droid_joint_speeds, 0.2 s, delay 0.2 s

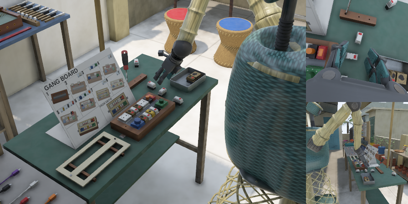R joints 140 28 11 136 -135 -38 -49, 615 -273 905, 49 -11 -87, -25 -97 -1, 58. Torso joints 642. Base. Camera -111 1146 1905, 39 -71 -59, -88 -47 -2

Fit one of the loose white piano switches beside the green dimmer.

[-0.02, -0.03, 0.02, -0.01, 0.00, -0.02, -0.01, 0.48, 0.000, 0.000, 0.000, 0.00]
